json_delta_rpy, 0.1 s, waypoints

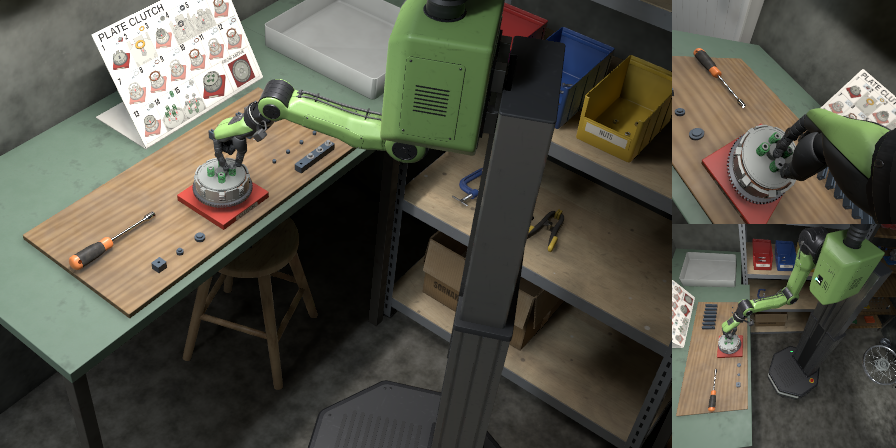R 496 -197 971, 0 0 -100, 99 -13 0, 0, tips 4 37 124, 26 56 126, 7 45 75, -10 41 67. Base. Camera -66 1321 2317, 15 -71 -69, -97 -24 4

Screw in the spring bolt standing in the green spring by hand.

{"arm": {"position": {"x": 0.3, "y": 0.2, "z": -0.1}, "rotation": {"roll": 0.0, "pitch": 0.2, "yaw": -0.5}, "grip": 0.01, "thumb": {"thumb_x": 8.1, "thumb_y": 0.7, "thumb_z": -1.0}, "index": {"index_x": -6.0, "index_y": -1.4, "index_z": -1.9}, "middle": {"middle_x": 0.0, "middle_y": 0.1, "middle_z": -0.9}, "ring": {"ring_x": 0.0, "ring_y": 0.0, "ring_z": -0.7}}}
